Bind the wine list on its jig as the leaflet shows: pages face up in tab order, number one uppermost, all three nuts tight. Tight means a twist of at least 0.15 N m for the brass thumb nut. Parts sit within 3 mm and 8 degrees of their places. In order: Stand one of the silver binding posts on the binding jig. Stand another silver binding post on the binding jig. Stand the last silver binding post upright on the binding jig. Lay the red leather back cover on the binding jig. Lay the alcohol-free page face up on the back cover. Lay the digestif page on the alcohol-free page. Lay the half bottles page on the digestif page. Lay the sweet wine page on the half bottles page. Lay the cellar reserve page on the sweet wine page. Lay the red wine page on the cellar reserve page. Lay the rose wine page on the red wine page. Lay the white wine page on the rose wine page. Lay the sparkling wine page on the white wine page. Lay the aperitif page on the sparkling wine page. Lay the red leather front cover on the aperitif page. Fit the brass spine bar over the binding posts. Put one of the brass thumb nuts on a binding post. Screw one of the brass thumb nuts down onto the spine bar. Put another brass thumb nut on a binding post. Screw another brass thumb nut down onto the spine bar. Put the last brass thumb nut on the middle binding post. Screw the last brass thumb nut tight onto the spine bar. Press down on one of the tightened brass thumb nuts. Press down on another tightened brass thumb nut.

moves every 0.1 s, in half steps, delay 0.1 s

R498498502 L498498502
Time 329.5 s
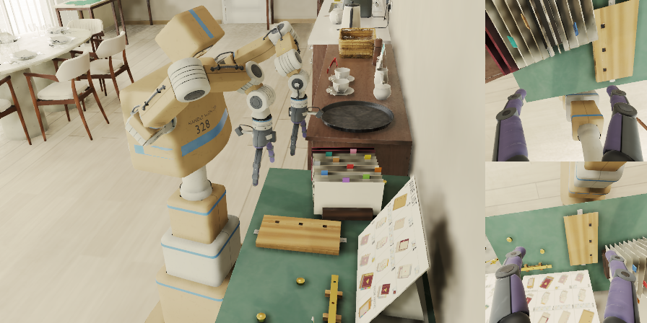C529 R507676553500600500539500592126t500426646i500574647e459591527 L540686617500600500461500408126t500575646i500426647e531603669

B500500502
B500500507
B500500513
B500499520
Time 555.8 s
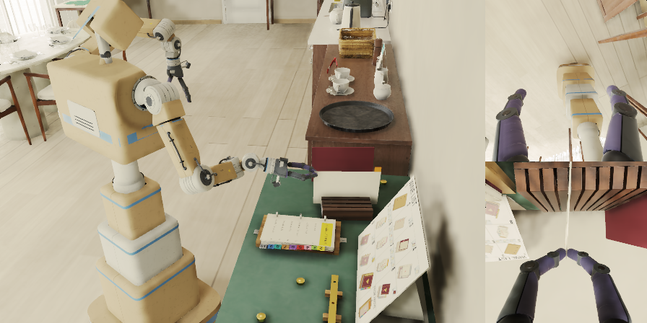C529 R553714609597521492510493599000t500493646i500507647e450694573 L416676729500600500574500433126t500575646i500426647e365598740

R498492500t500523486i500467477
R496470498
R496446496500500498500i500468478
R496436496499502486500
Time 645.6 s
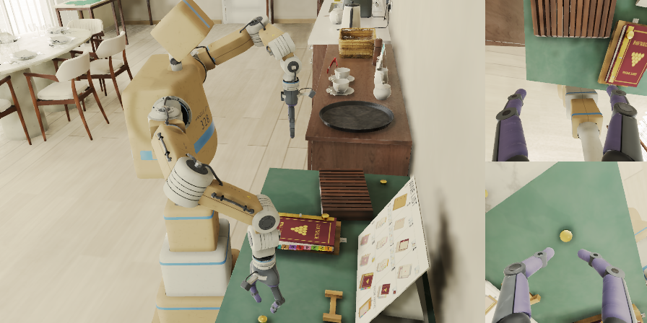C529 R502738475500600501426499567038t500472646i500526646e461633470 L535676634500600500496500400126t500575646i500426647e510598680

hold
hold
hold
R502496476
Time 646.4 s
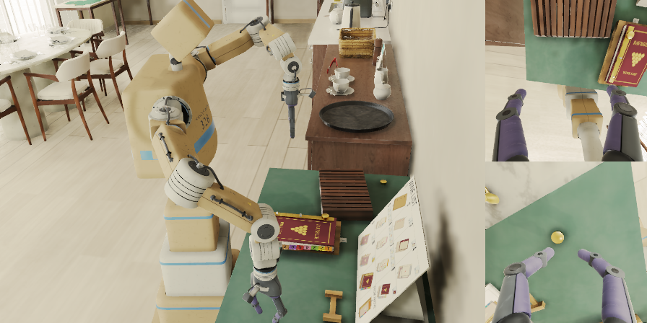C529 R504739465500600500424500565038t500472646i500526646e461633470 L535676634500600500496500400126t500575646i500426647e510598680

hold
hold
hold
R496518502
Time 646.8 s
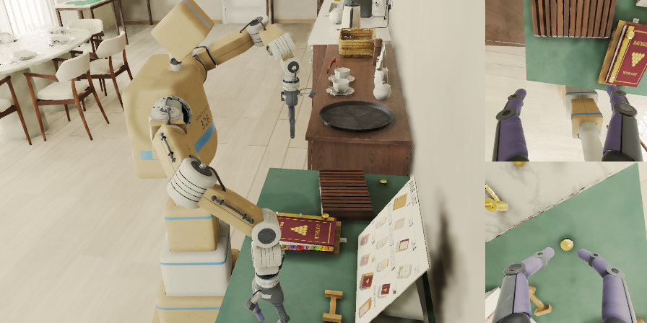C529 R504739461500600500424500565038t500472646i500527646e462634471 L535676634500600500496500400126t500575646i500426647e510598680

R496538502
R498542502
R498536502
R498522502
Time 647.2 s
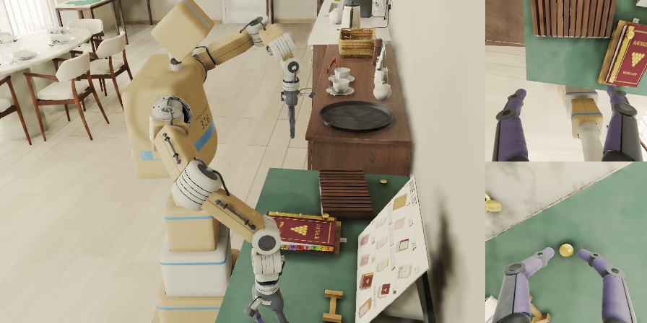C529 R504746461500600500424500565038t500472646i500527646e465637472 L535676634500600500496500400126t500575646i500426647e510598680

hold
Ri500501501
hold
Rt500505500i500496501
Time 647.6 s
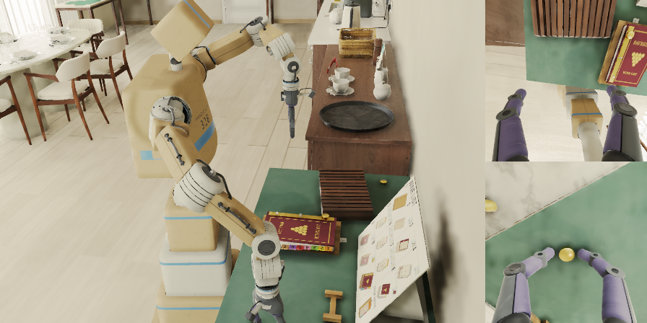C529 R504749461500600500424501565037t500473646i500526646e466639473 L535676634500600500496500400126t500575646i500426647e510598680

R498500504
R498498504t500505500
Rt500505500i500495500
Rt500505500i500495500
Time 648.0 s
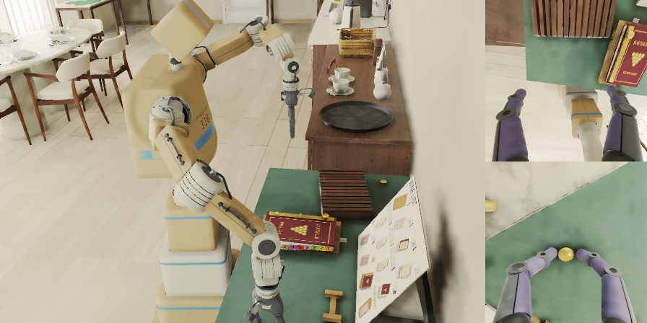C529 R504749461500600500424500565030t500477646i500524647e466639473 L535677634500600500496500400126t500575646i500426647e510598680

Rt500505500i500495500
Rt500505500i500495500
Rt500505500i500495500
Rt500501500i500499500
Rt500505498i500493498
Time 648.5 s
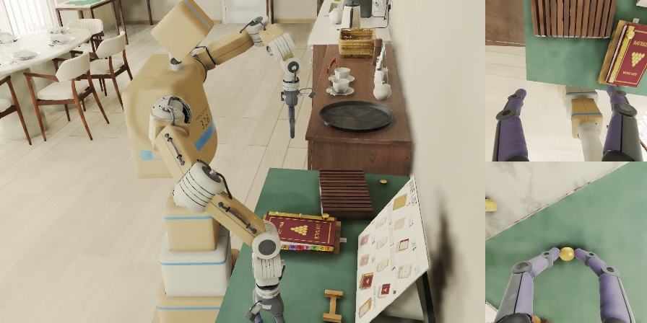C529 R504749461500600500424500565020t500483646i500520647e466639473 L535676634500600500496500400126t500575646i500426647e510598680

Rt500509496i500487495
Rt500511495i500483493
Ri500484494
R498498504t500510496
R498496504
R498486504
R498474504
R499456508500494500500
